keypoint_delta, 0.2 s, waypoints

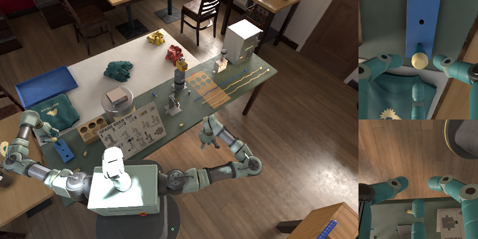R 189 1119 537, 0 100 0, -100 0 -5, 31, tips 0 -24 147, 20 12 147, -20 12 146. L -819 1226 624, 1 100 0, -21 0 -98, 47, tips 0 31 147, 27 -16 147, -27 -16 147. Base. Camera 1385, 2 85 53, 100 -3 0

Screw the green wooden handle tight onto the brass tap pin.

R500500499496500501505500501t500501500i500500500m499500500 L489510507510500500488499503t500500500i500500500m500500500 B500501500
